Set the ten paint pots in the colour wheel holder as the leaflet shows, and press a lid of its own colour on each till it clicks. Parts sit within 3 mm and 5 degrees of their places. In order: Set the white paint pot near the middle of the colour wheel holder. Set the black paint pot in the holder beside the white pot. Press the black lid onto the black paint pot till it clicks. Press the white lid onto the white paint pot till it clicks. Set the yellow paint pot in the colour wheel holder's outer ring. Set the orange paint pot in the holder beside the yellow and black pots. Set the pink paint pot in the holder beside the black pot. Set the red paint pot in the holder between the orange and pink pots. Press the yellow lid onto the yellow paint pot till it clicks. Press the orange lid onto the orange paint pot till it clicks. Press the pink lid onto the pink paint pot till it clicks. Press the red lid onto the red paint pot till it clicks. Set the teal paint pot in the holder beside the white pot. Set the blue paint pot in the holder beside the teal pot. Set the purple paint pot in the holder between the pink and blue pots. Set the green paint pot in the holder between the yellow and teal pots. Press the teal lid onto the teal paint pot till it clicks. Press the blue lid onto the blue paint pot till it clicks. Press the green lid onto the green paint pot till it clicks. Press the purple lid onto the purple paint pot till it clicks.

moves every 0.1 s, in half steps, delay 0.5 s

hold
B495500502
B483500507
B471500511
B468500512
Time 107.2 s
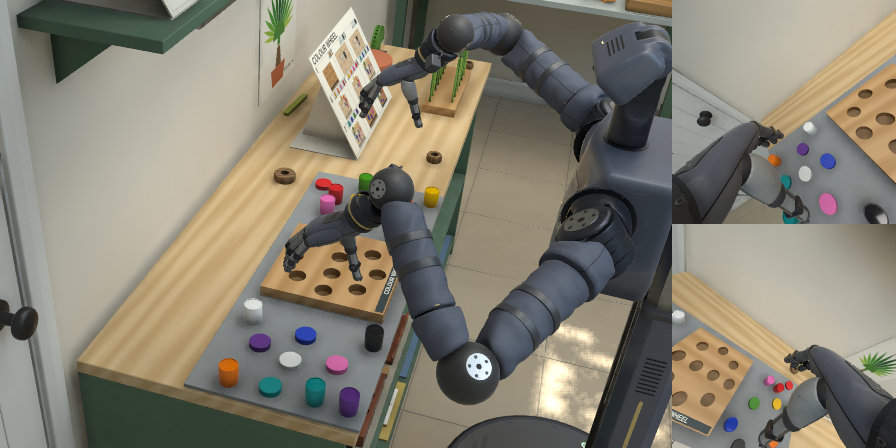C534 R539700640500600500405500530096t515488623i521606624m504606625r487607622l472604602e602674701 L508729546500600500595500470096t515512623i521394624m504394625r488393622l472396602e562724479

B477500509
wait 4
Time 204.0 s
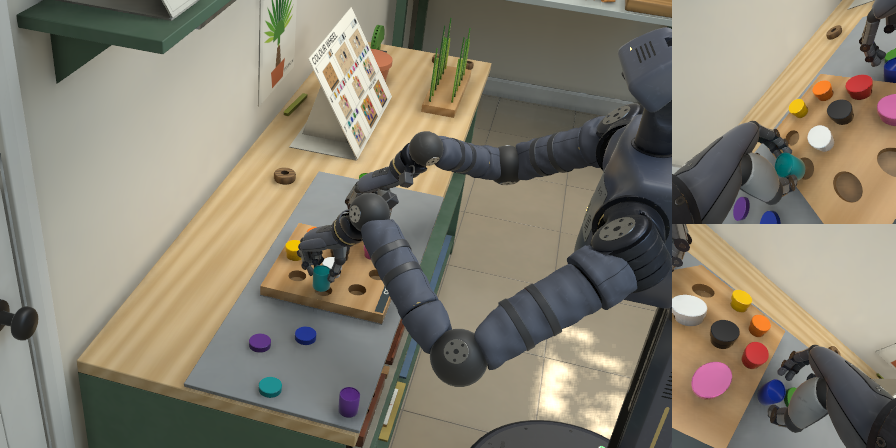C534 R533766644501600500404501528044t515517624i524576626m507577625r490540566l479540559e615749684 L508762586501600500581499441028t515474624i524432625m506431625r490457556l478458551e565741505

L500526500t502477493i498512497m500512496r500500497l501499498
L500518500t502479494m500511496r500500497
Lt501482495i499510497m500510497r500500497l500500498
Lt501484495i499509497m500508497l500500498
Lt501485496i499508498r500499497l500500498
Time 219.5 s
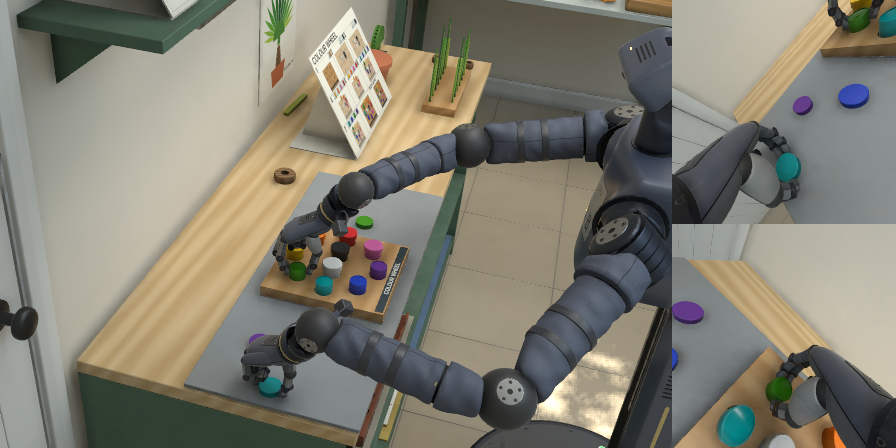C534 R495769598500600500401500511030t515524624i524569625m506569625r490541559l479541554e583717647 L487777521500600500580500441037t515480624i524428625m506427626r490460566l478461560e579735478

R513462526t500496500r500500504l500499504 L501494503t500486497i499507499m499509498r500500497l501499497
R526470547500498500500i499501500r500500502l500499502 L503482506r500500497
R538482563500496500500r500500502l500500502 L506470515r500500497l500500498
R545492576500494500500r500500502 L511464541r500500497l500500498
R547496579501492498500e535496593 L520462566
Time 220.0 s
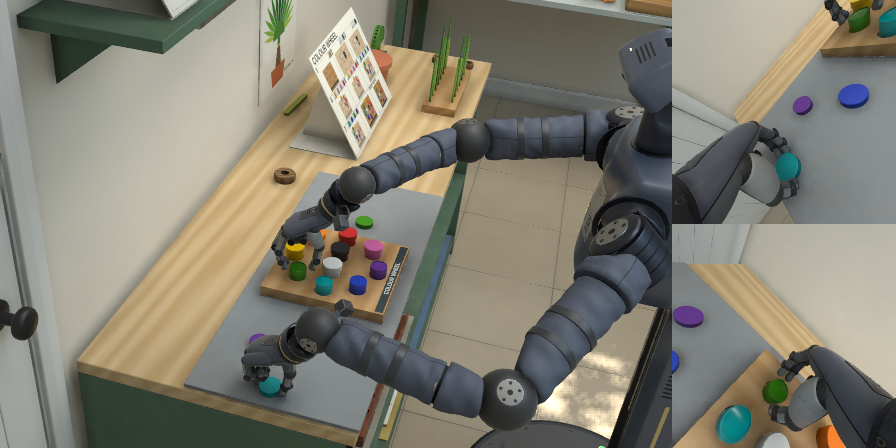C534 R496765598500600500401500510044t515517624i524576625m506576625r490541561l478540555e582715648 L487777521500600500580500441036t515478624i523428625m507427625r490460563l479461557e579736478

R547500579499492497500 L526464584r500499498l500499498
R547502579498492499500 L529466592
R547504579498492499500 L530472597e477502528
R547504579501492498500 L532476598r500499499l500499498
R547508579501492498500 L530478597
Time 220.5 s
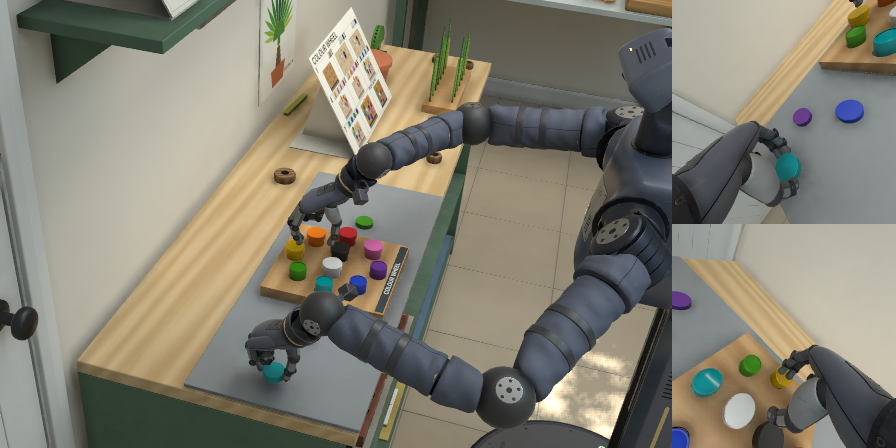C534 R505759614499600501400499507049t515515624i523579625m506579625r490541565l479539559e587714666 L489771528500600500580500441035t515478624i523428625m506428626r490460559l479460554e578735478

R546510578500492500500 L530480597
R546512578500494500500e563496560 L530484597r499499499
R545514576499494497500 L530488597
R541514566 L530492590
R533516555500496500500 L526498576
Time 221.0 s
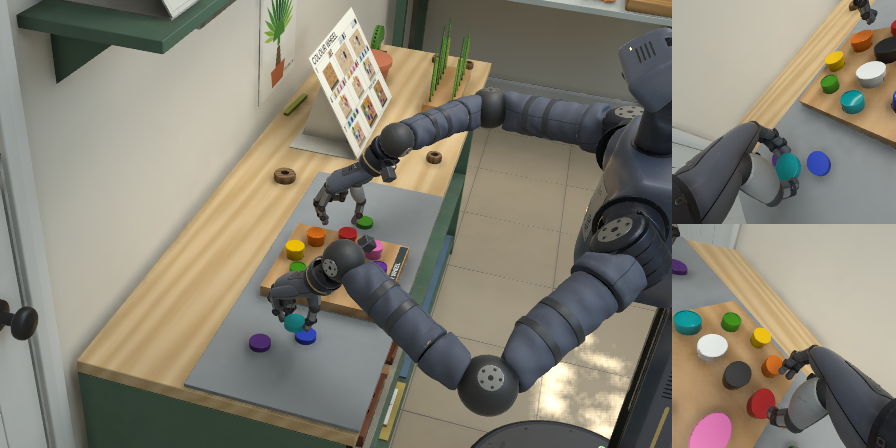C534 R518760635500600501400500500049t515515624i523579625m506579625r490541566l479539559e600714689 L497763553500600500581500441035t515478624i523428625m506428626r490459557l478459551e573735484

R522514538 L518504554
R513512521 L511506534
R505506507 L503506515
Lt499486497m501509497r500499500
hold
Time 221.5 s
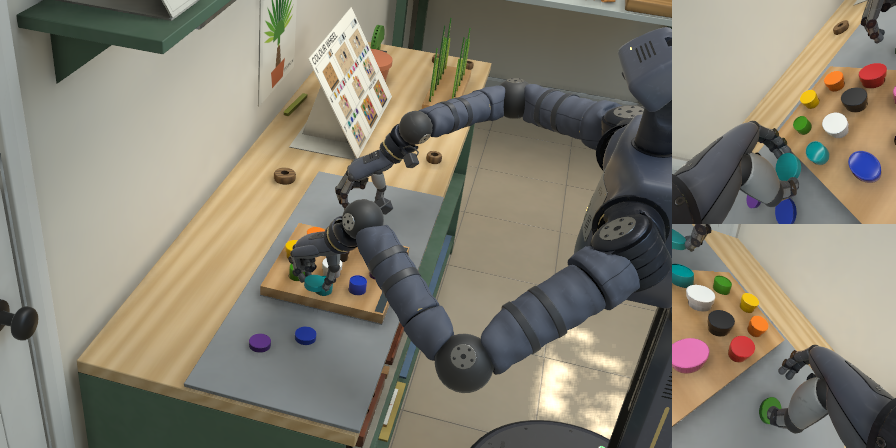C534 R530763655500600500400500494049t515515624i523579625m506579625r490541566l479539559e617714705 L505759579500600500581500441035t515478624i523428625m506428626r490458556l478458551e566738499

hold
hold
L511506509t502475493i499512497m499514495r500500501l500500501
L518514517t504460485i498520494m499521491
L513516514t505455481i498522493m499524490
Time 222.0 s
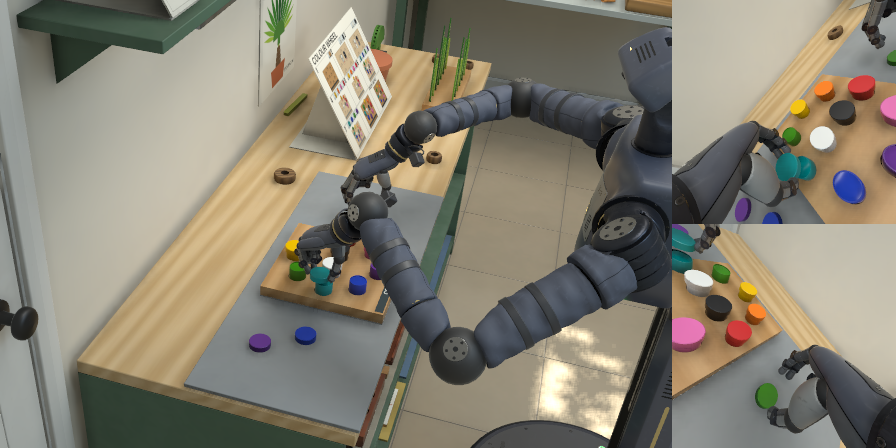C534 R532766659500600500400500493049t515515624i523579625m506579625r490541566l479539559e623715708 L507760585500600500581500441035t514479624i523429625m506428626r490457556l478458551e564740505

L504514505t506455480i498522493m499524490r500500499
L500514500t507454480m498525490
L500516500l501500499
L500522500t508455480i496521493
L500526500
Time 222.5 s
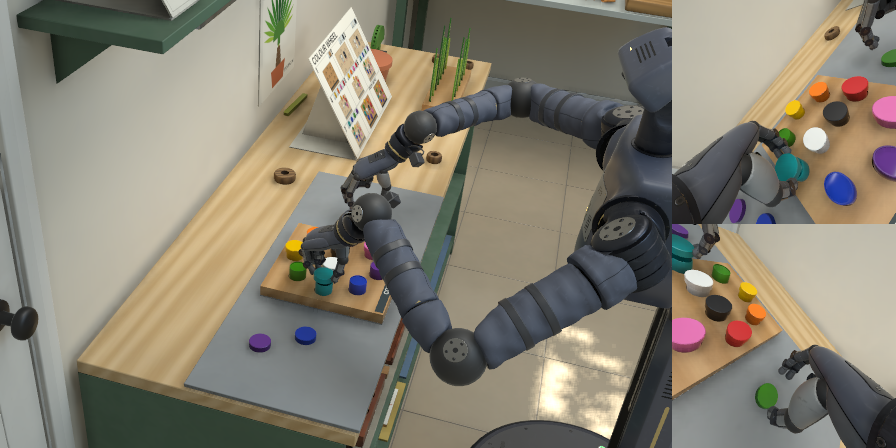C534 R532765659500600500400500494049t515515624i523579625m506579625r490541566l479539559e623715708 L509762587500600500580500441034t513478624i524430625m507428625r490457557l478458551e564741506

L501534498
L501540498
L499528497
L497514496
L497512496
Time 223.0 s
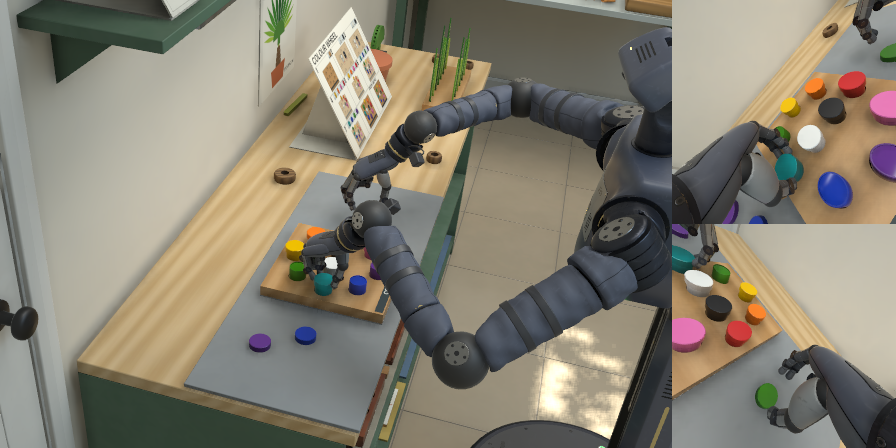C534 R532765659500600500400500494049t515515624i523579625m506579625r490541566l479539559e622715708 L510766588500600500580500441033t512478624i525432625m506428625r490457556l478458551e566743506

L499512497
hold
hold
L499512497t505464487i497515495m500519493
L499510497t501487498i499505499m500507499
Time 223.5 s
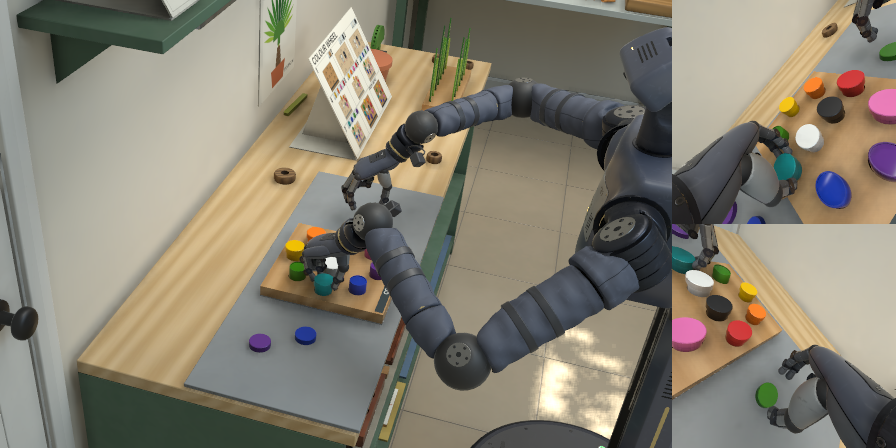C534 R533765659500600500400500494049t515515624i523579625m506579625r490541566l479539559e622715708 L510767588499600500580501440032t513478624i525432625m506428625r490457556l478458551e566743506

Lt500501500i500499500m500499500
L499508497t500502500i500498500m500498500
Lt500502500i500497500m500497500
R500500500 L499500497t500503500i500496500m500496500
L499482497t501509500i499490501m500492500r500501502l500502504
L498466495t502506500m500495500r500502506l500501503
L494462474t502502500i499496500m500499500r500501504l501502506
L487468449l501501504
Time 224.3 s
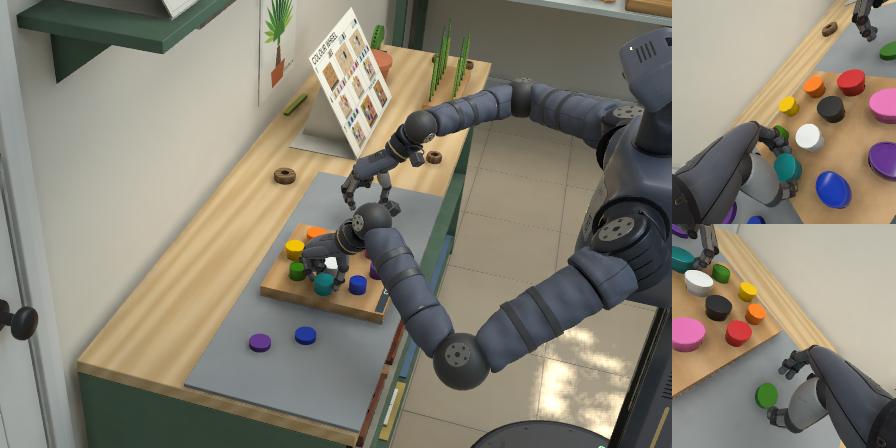C534 R532765659500600500400500494049t515515624i523579625m506579625r490541566l479539559e622715708 L510768588500600500580500441038t513480624i526430625m506426625r490457556l478458551e566743506

L478486421i499501500r500500502l500500503
L474506403498498499500l500500502e522484432
L474522403r500500502l500500502
L476528416r500500502
L485526441r500500502
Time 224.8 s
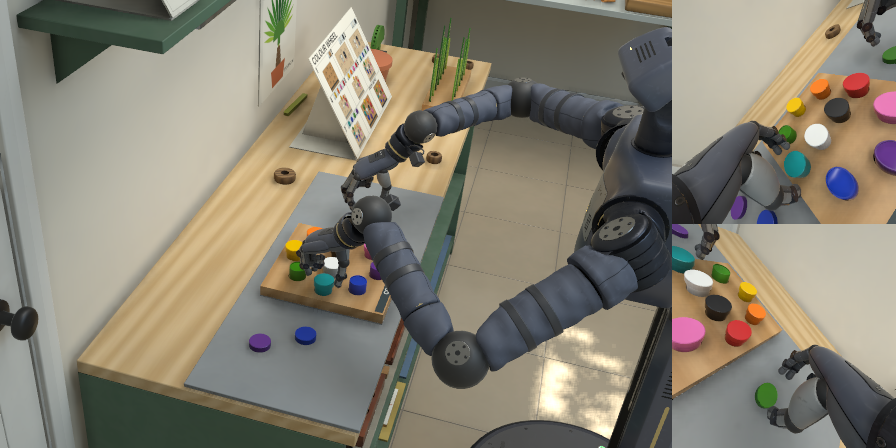C534 R532765659500600500400500493049t515515624i523579625m506579625r490541566l479539559e623715708 L509761584500600500581500441051t514487624i524421625m506420625r490459561l479460556e565741504

L492522466r500500502
L495512484
Lr500501501
Lr500501501
hold
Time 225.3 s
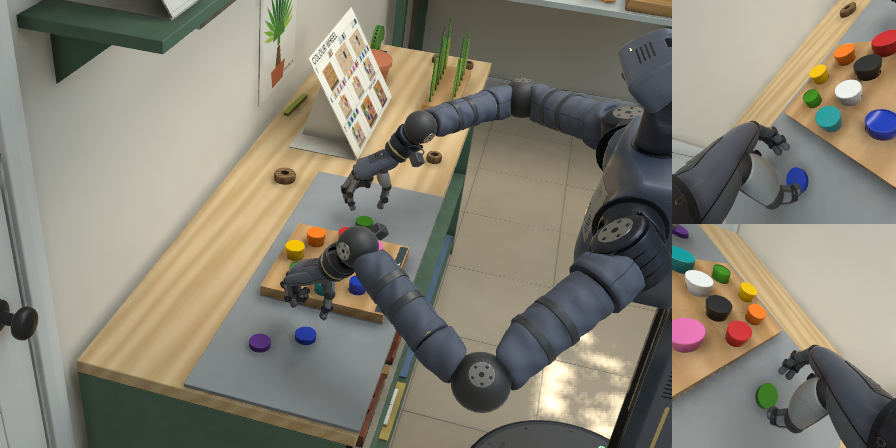C534 R532765659500600500400500493049t515515624i523579625m506579625r490541566l479539559e623715708 L502765560500600499581499441050t515486624i524421626m506421625r490459564l478461559e571738489

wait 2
L501510503503500499500
L503522504l500500501
L503534502
L502538501
L500534500
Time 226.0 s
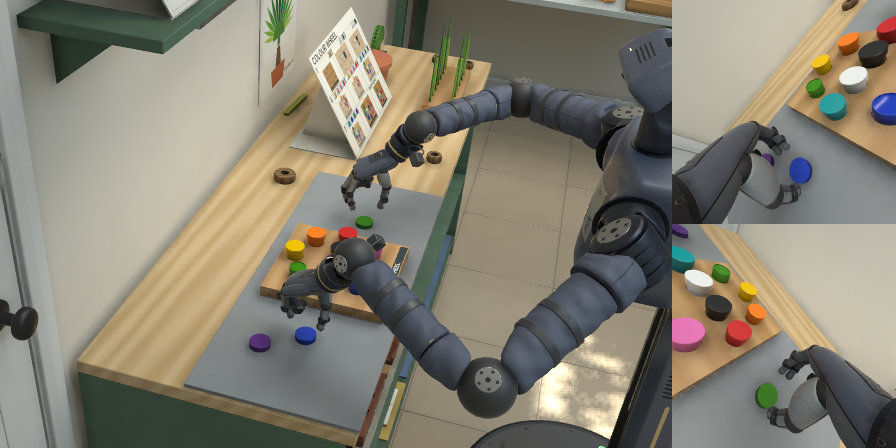C534 R532765659500600500400500494049t515515624i523579625m506579625r490541566l479539559e623715708 L501767557500600499581499441050t515486624i524421626m506421625r490460566l478461559e573738486

L500526500
L500514500
hold
L500502500
hold
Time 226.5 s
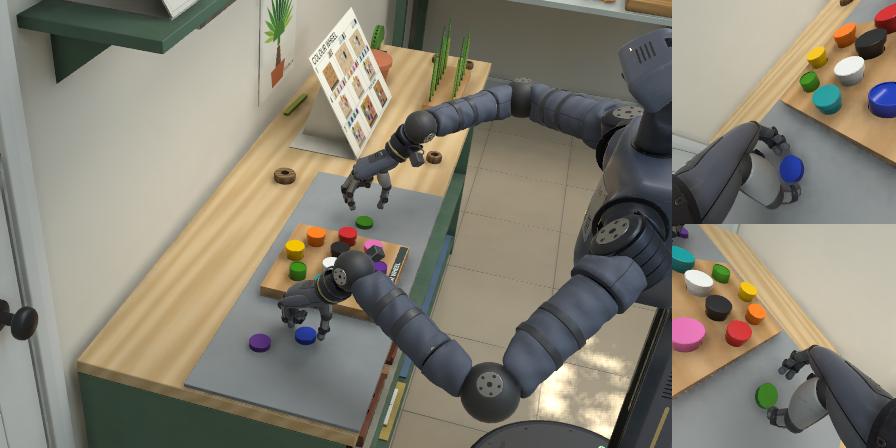C534 R532765659500600500400500494049t515515624i523579625m506579625r490541566l479539559e623715708 L502775558501600500581499441050t515486624i524421626m506421625r490460566l478461560e575741486

Lt500496500i500505500m500504500
Lt500488500i500513500m500512500
L500502500500500500500t500488500m500512500
Lt500489500i500507500m500511500
Lt501497499i500503499m500502499
Lt501492498i499505498m500505498r500500499l501500498
Lt501486497i499508498m500507497r500500497
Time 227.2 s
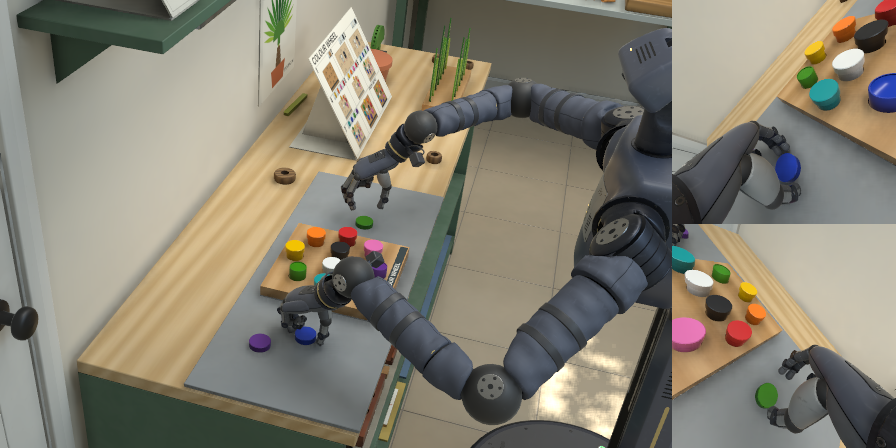C534 R532765659500600500400500493049t515515624i523579625m506579625r490541566l479539559e623715708 L502777558500600500581500441048t515485624i524422626m506421625r490460566l478461560e575742486

Lt501484496m500508497l501500497
Lt501484497r500500497
Li499508498m500508498r500500497l501500498
Lr500500497l500500498
hold
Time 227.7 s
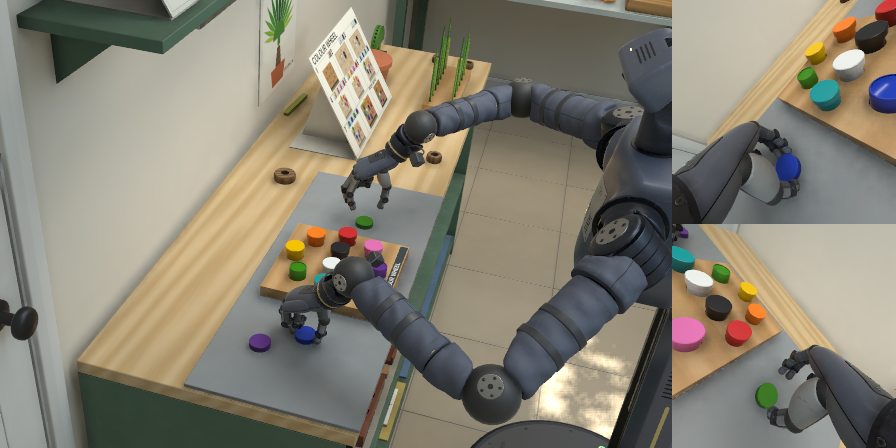C534 R532765659500600500400500494049t515515624i523579625m506579625r490541566l479539559e623715708 L501777558500600500581500441036t515480625i524430626m506428626r490460566l478461560e575742486

Lr500500497l500500498
L501500498
L501494498t502485497r500499497l500499498
L502484501
L503468506
L514452519r500499499l500499498
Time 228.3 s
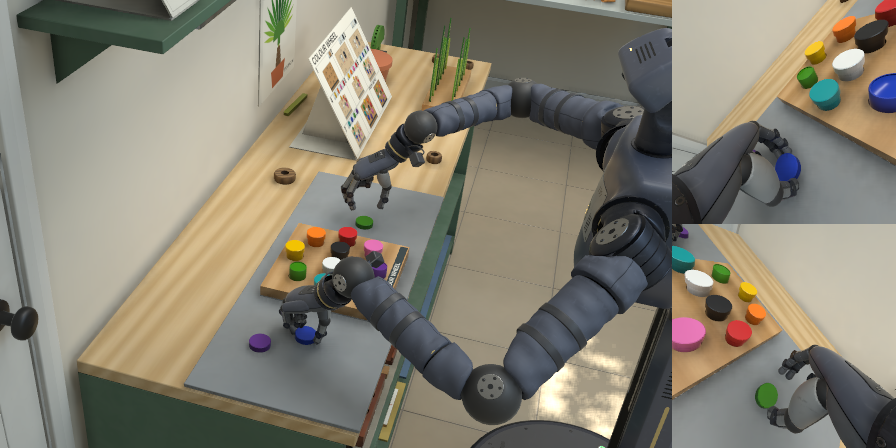C534 R532765659500600500400500493049t515515624i523579625m506579625r490541566l479539559e623715708 L501777558500600500581500441035t515479624i524431625m506428625r490460560l479460555e575742486

L528444536
L542446556
L550456570t501484497r499499499
L554466576
L555476577
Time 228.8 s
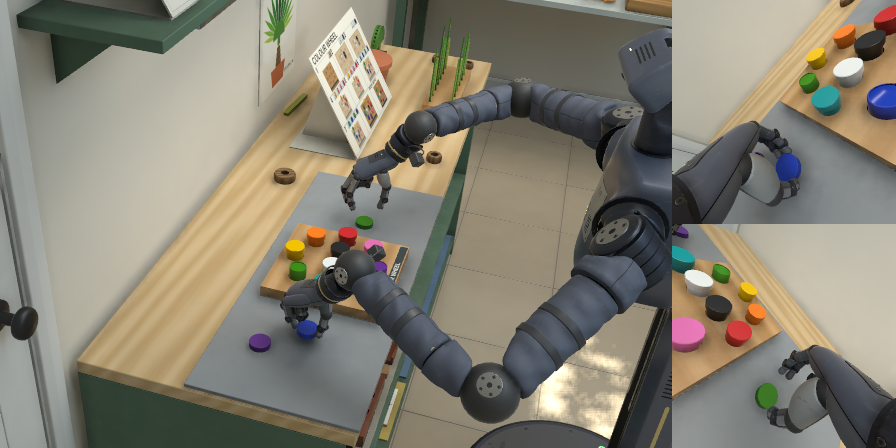C534 R532765659500600500400500493049t515515624i523579625m506579625r490541566l479539559e623715708 L502772558501600500581500442035t515480624i524431625m506429625r490459557l478459553e575741486

L552486571
L546496560
L533506544
L519510527
L509508509
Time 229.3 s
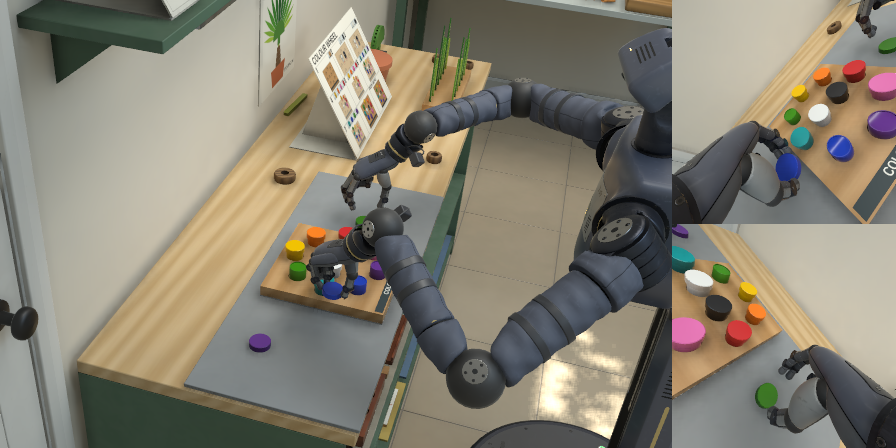C534 R532765659500600500400500494049t515515624i523579625m506579625r490541566l479539559e623715708 L515760575500600500581500441035t515480624i524431625m506429625r490458556l478459551e570740493

L503502502
hold
L500500500
hold
hold
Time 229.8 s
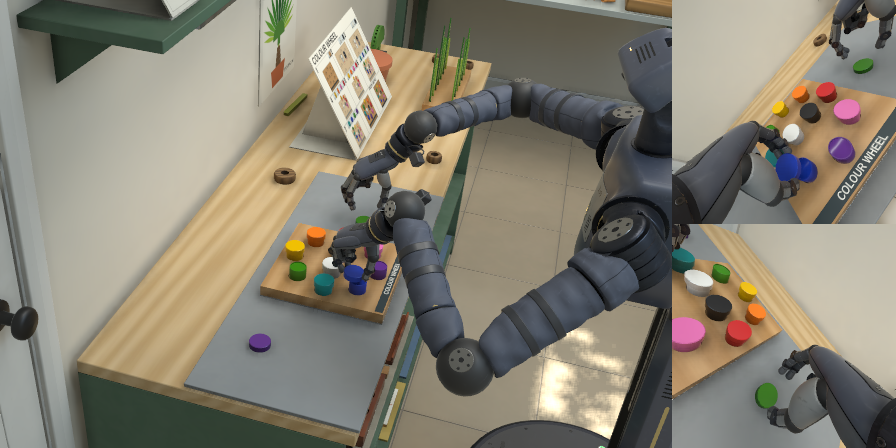C534 R532765659500600500400500494049t515515624i523579625m506579625r490541566l479539559e623715708 L524760588500600500581500441035t515480624i524431625m506429625r490458556l478459551e567743503

L508508507t501479495i498510498m500510497r500499500
L515516513498500499500t502465488i497517495m499516494r500499501l501500501
L515516511t505454479i497524492m499523490
R500502500 L507514504t505454479i497524492
R500512500 L502514501t506454479i496525491m500524489r500500499
R502524501 L498516499l500500499
R501538503 L498520499m499524490
R501546503 L500526500
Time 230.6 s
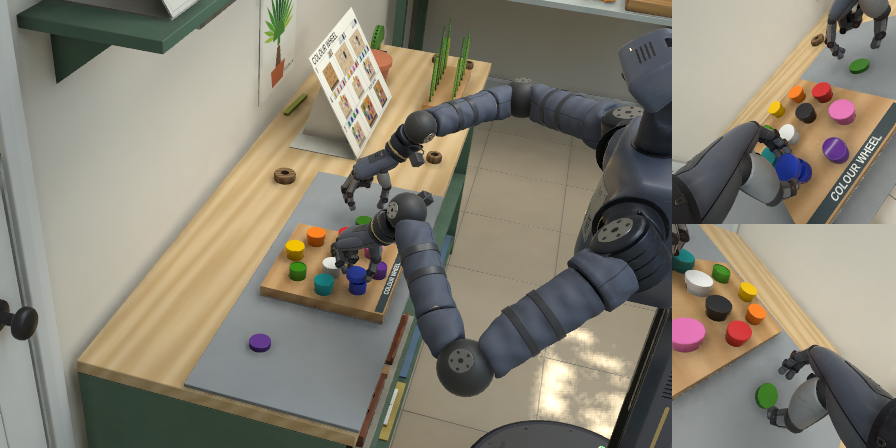C534 R532765659500600500400500493049t515515624i523579625m506579625r490541566l479539559e623715708 L526762589501600500581499441034t515479624i524431625m506429625r490458556l478459551e567745504

R500540500 L500534500t505456481i497524492m499523491e509506491
R498530499 L501540498
R496518500 L499528497t506457482i497523492m501522492
L499512497
hold
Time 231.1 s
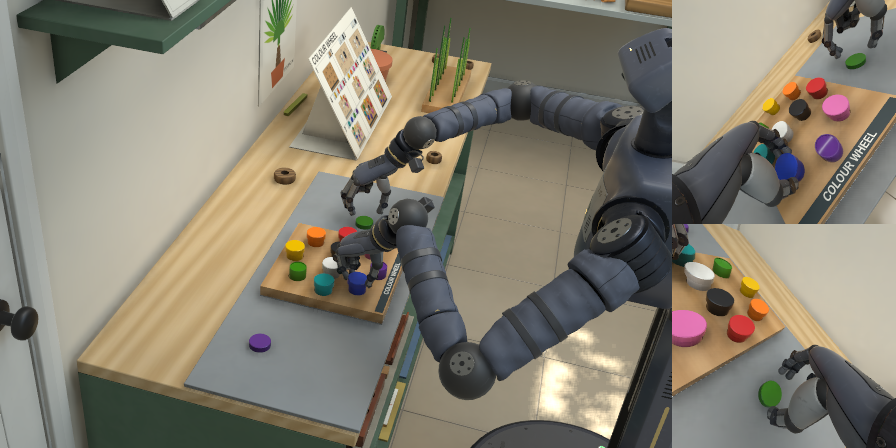C534 R532770660500600500400500493049t515515624i523579625m506579625r490541566l479539559e623717708 L527766590501600500581499441033t514478624i524431625m506429625r490457556l478458551e569746504

L501510498t506458483m500521492
L501510498t505459484i497522493
R499502502m500501500
L498502499500500500500
Rt500502500
